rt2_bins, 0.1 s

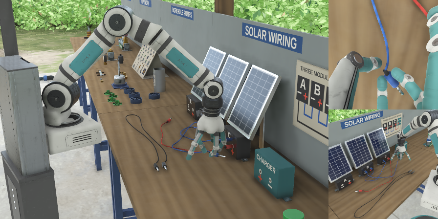R 505 -319 66, -3 6 -100, 44 -90 -7, 24, tips 0 -17 145, 98 -32 141, 14 16 146, -14 16 145, -98 -32 140. Base. Camera -402 -1512 719, 49 82 -31, 85 -52 -3

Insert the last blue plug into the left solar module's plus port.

0 130 138 128 127 128 132 219 128 128 128 128 128 128 128 128 128 128 128 128 128 128 128 128 128 128
